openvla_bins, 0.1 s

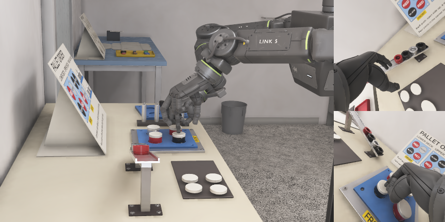R 36 58 1415, -16 99 1, -88 -14 -45, 0, tips 17 37 67, 14 40 105, 5 37 62, -8 34 56, -19 32 50. L 36 21 1105, -3 96 27, 99 0 12, 49, tips 12 -8 105, 20 -70 105, 5 -70 105, -8 -34 55, -18 -33 50. Camera 476, 3 -96 -26

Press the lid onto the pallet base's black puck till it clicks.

128 130 129 128 128 129 0 128 128 128 128 128 128 128 128 128 128 128 128 128 128 128 128 128 128 128 128 128 157 128 128 128 128 128 128 128 128 128 128 128 128 128 128 128
